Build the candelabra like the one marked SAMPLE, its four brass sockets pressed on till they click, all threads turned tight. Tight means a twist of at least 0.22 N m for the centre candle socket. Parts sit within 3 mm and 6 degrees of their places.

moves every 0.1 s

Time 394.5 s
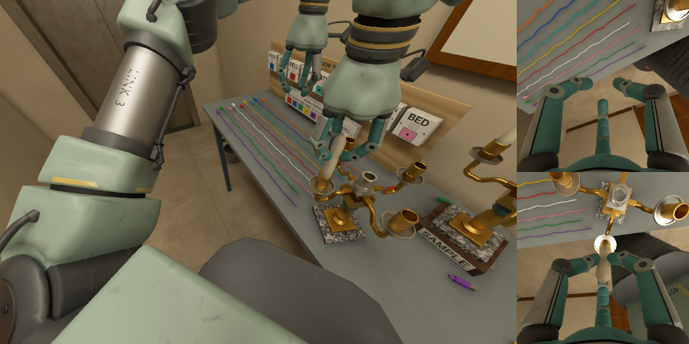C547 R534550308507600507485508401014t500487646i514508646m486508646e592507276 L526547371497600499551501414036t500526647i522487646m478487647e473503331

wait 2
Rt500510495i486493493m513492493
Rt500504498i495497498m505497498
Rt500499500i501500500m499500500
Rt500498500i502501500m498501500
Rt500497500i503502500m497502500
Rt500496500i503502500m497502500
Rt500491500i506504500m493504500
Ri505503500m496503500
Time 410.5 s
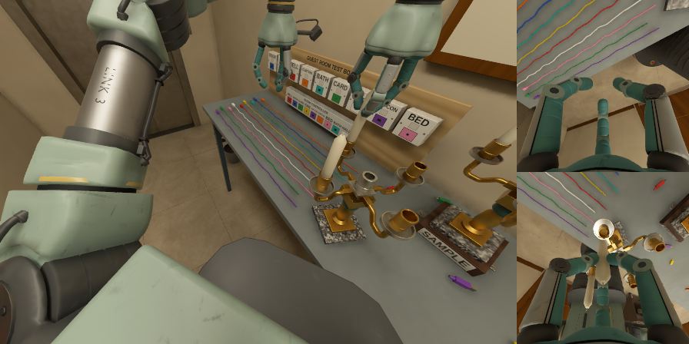C547 R554541333500600500559500420014t500485646i513507646m486508646e589501273 L510547379497600499551501414036t500526647i522487646m478487647e461503333

R509505515
R507506511
R505507506
R503507502
R502507500
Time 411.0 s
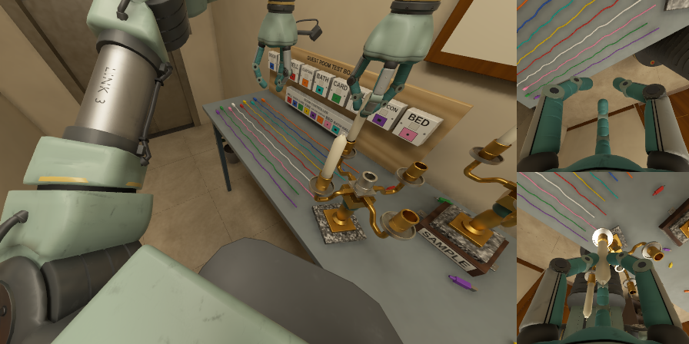C547 R557544337500600499559499420014t500485646i513507646m486508646e587503275 L510547379497600499551501414036t500526647i522487646m478487647e461503332

R501505499
R500504498
R500502498
hold
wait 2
R501503498
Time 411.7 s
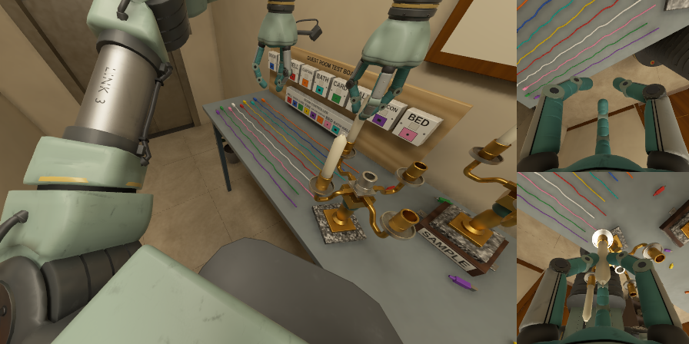C547 R557546337500600499559500420014t500485646i513507646m486508646e588504276 L510547379497600499551501414036t500526647i522487646m478487647e461503333

R501505498
R501509498t500511495i486492492m514492492
R501511498t500512494i484491491m515491491
R501511499t500514493i483490489m517490489
R501508499m517490490
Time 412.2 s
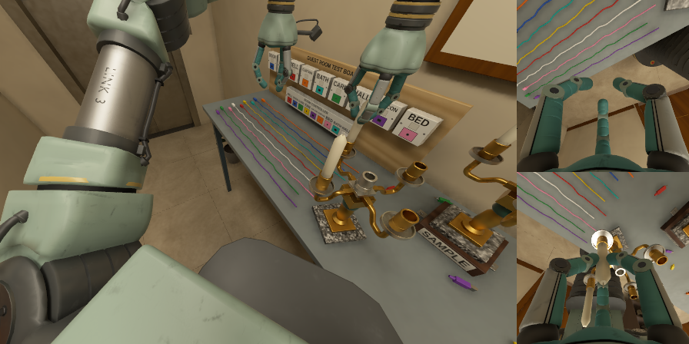C547 R557549337500600499559500420014t500485646i513507646m486508645e590506276 L510547379497600499551501414036t500526647i522487646m478487647e461503333

hold
Ri483491490
hold
R500501498
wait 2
Rt500507497i491495496m509495496
Rt500499500i499500500m501500500
Rt500498500i501501500m499501500
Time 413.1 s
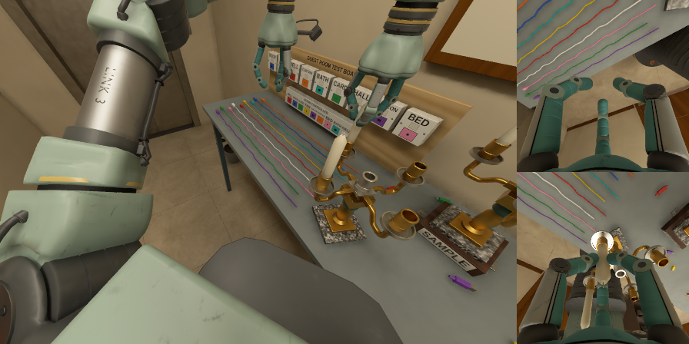C547 R557550337500600499559500420015t500484646i513508646m486508646e590506276 L510547379497600499551501414036t500526647i522487646m478487647e461503333

Rt500497500i502501500m498501500
Rt500497500i503502500m497502500
Rt500494500i507504500m494503500
Rt500494500m494504500
R500498498m496502500
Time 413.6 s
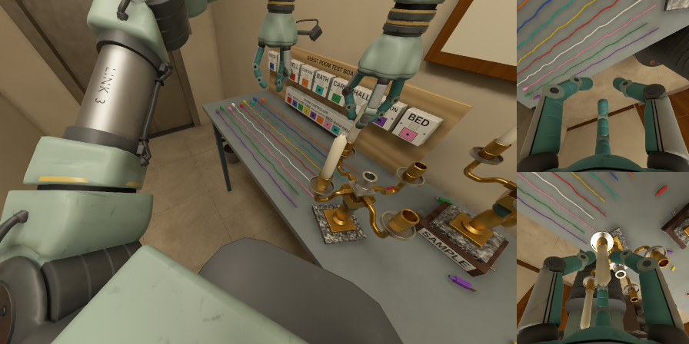C547 R557550337500600499559500420028t500478646i519511646m480511646e590506276 L510547379497600499551501414036t500526647i522487646m478487647e461503332

Rm498501501
Rt500499501
R500498498
R500497498
R500492498i501500500
R500484498
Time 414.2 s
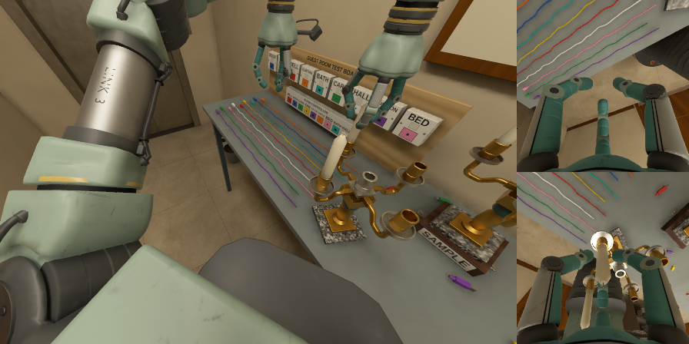C547 R557549337500600499559500420033t500475647i521512646m478512647e590506276 L510547379497600499551501414036t500526647i522487646m478487647e461503332

R503472497
R508460494500499500500
R518457489500498500500
R531462482500496500500
R545474476500494500500e521489477
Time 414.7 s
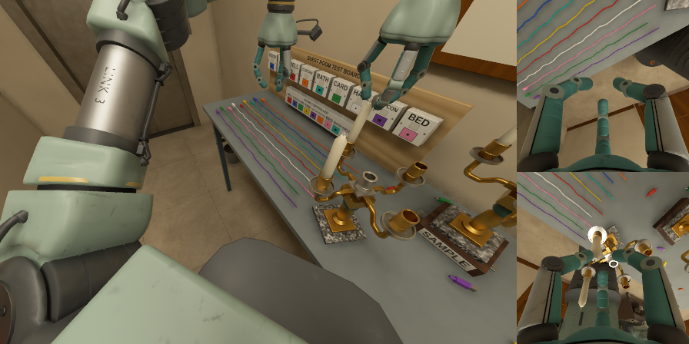C547 R562536334500600499561499421034t500475647i522512646m478512647e587498272 L510547379497600499551501414036t500526647i522487646m478487647e461503332

R557487471501493500500
R562497469501492500500
R562503469501492500500
R553506472500493500500
R540506478500495500500
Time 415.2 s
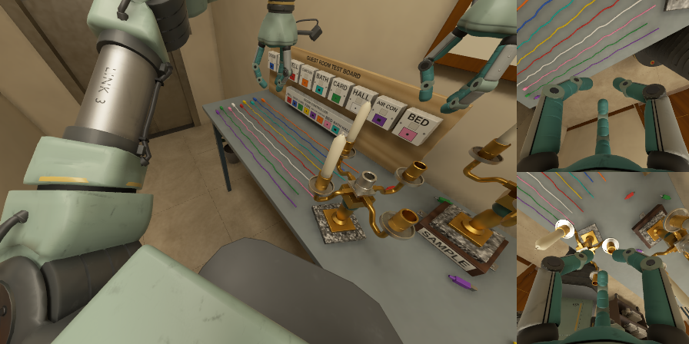C547 R584534324500600500569501427034t500475647i522512646m478512647e603497259 L510547379497600499551501414036t500526647i522487646m478487647e461503333

R525504485
R513502492
R505500496
hold
hold
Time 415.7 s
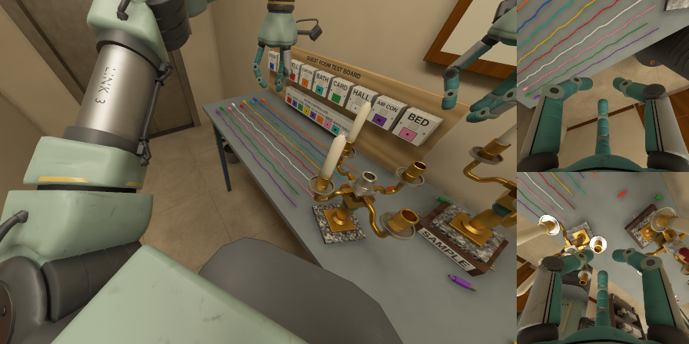C547 R591536320500600500570500429034t500475647i522512646m478512647e607498255 L510547379497600499551501414036t500526647i522487646m478487647e461503333

hold
hold
hold
R500499498
R500500498
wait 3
B499499500
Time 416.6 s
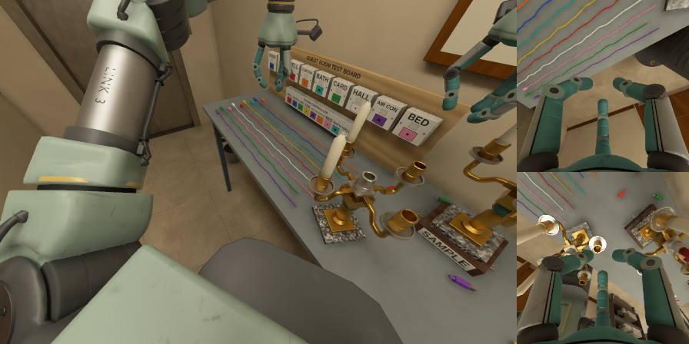C547 R591536320500600500570500429034t500475647i522512646m478512647e608498254 L510547379497600499551501414036t500526647i522487646m478487647e461503333

B495492500
B486480500
B478468500
B473460500
B472459500
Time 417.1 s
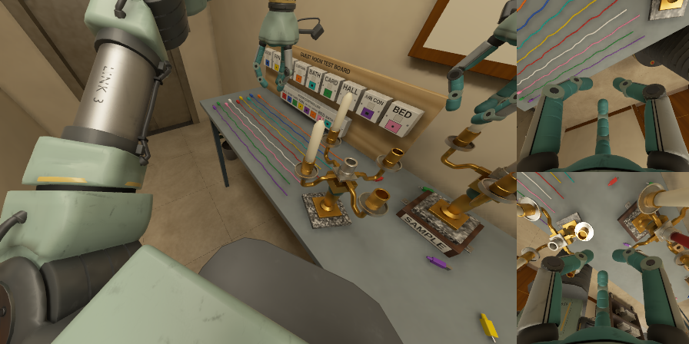C547 R592536319500600500570500429034t500475647i522512646m478512647e607498255 L511547378497600499551501414036t500526647i522487646m478487647e460503334

B476466500
B485479500
R493501509499499499500
hold
hold
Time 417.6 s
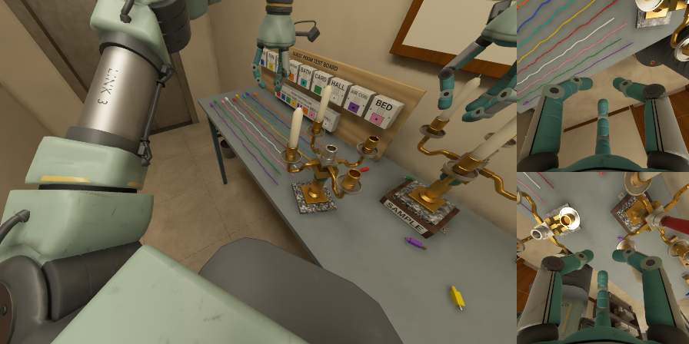C547 R590536322500600500571500430034t500475647i522512646m478512647e607498256 L510548380497600499551500414036t500526647i522487646m478487647e461504333

hold
hold
hold
hold
hold
